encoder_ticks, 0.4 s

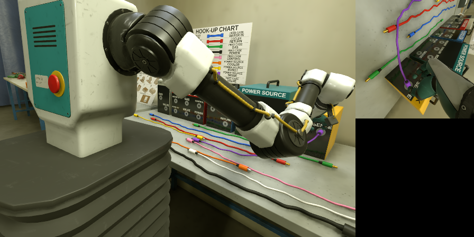R joints 40 37 78 52 -76 -106, 630 -486 144, 67 -41 -62, 24 91 -34, 13, tips 15 27 124, 15 67 126, 6 43 73, -10 40 65, -21 39 58. Torso joints 319. Base. Camera -285 -423 377, 81 51 -28, 54 -84 3
2506,2472,2938,2637,1184,846,13,15,27,124,15,67,126,6,43,73,-10,40,65,-21,39,58,319,0,0,2048

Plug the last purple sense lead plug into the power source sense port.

2348,2597,3226,2618,1178,1164,13,15,27,124,15,67,126,6,43,74,-10,40,66,-21,39,59,319,0,0,2048
